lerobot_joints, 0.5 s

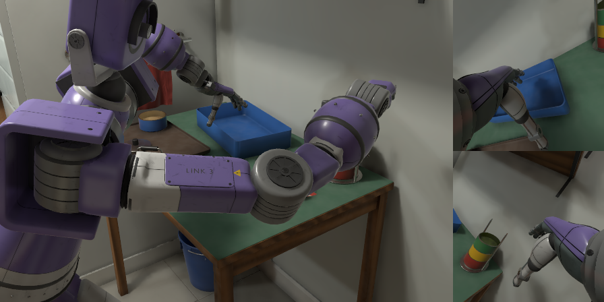R joints 107 1 -62 58 79 -35 -15, 673 198 1065, 30 49 -82, 43 70 57, 96, tips 15 -12 123, 21 106 124, 4 106 125, -13 107 122. L joints 55 121 -67 110 43 -21 88, 343 616 915, 10 6 -99, -75 -65 -11, 96, tips 17 31 114, 24 -130 110, 4 -120 123, -13 -118 117. Torso joints 390. Base. Camera 275 -794 1461, 4 90 -43, 100 -6 -2
{"right_j1.pos": 107.2, "right_j2.pos": 1.3, "right_j3.pos": -61.7, "right_j4.pos": 57.7, "right_j5.pos": 78.7, "right_j6.pos": -35.4, "right_j7.pos": -15.0, "right_grip.pos": 100, "right_thumb_x.pos": 14.9, "right_thumb_y.pos": -12.1, "right_thumb_z.pos": 123.1, "right_index_x.pos": 21.1, "right_index_y.pos": 105.7, "right_index_z.pos": 124.2, "right_middle_x.pos": 4.0, "right_middle_y.pos": 106.3, "right_middle_z.pos": 125.3, "right_ring_x.pos": -12.5, "right_ring_y.pos": 106.7, "right_ring_z.pos": 121.6, "left_j1.pos": 55.1, "left_j2.pos": 120.9, "left_j3.pos": -66.7, "left_j4.pos": 109.7, "left_j5.pos": 43.0, "left_j6.pos": -20.6, "left_j7.pos": 87.7, "left_grip.pos": 100, "left_thumb_x.pos": 17.2, "left_thumb_y.pos": 31.4, "left_thumb_z.pos": 113.8, "left_index_x.pos": 24.3, "left_index_y.pos": -130.4, "left_index_z.pos": 110.4, "left_middle_x.pos": 4.1, "left_middle_y.pos": -120.3, "left_middle_z.pos": 123.0, "left_ring_x.pos": -13.5, "left_ring_y.pos": -117.9, "left_ring_z.pos": 117.5, "t1.pos": 389.7, "forward.pos": 0.0, "left.pos": 0.0, "turn_left.pos": 0.0}

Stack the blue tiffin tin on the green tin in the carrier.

{"right_j1.pos": 107.3, "right_j2.pos": 1.3, "right_j3.pos": -61.8, "right_j4.pos": 57.7, "right_j5.pos": 78.7, "right_j6.pos": -35.4, "right_j7.pos": -15.0, "right_grip.pos": 100, "right_thumb_x.pos": 14.9, "right_thumb_y.pos": -12.0, "right_thumb_z.pos": 123.1, "right_index_x.pos": 21.1, "right_index_y.pos": 105.6, "right_index_z.pos": 124.2, "right_middle_x.pos": 3.9, "right_middle_y.pos": 106.3, "right_middle_z.pos": 125.3, "right_ring_x.pos": -12.6, "right_ring_y.pos": 106.7, "right_ring_z.pos": 121.6, "left_j1.pos": 59.5, "left_j2.pos": 122.9, "left_j3.pos": -84.3, "left_j4.pos": 96.5, "left_j5.pos": 40.8, "left_j6.pos": -3.5, "left_j7.pos": 87.8, "left_grip.pos": 100, "left_thumb_x.pos": 17.9, "left_thumb_y.pos": 31.7, "left_thumb_z.pos": 113.8, "left_index_x.pos": 24.2, "left_index_y.pos": -130.2, "left_index_z.pos": 111.1, "left_middle_x.pos": 3.8, "left_middle_y.pos": -120.5, "left_middle_z.pos": 122.8, "left_ring_x.pos": -14.3, "left_ring_y.pos": -118.4, "left_ring_z.pos": 117.7, "t1.pos": 389.7, "forward.pos": -0.1, "left.pos": 0.2, "turn_left.pos": 0.0}
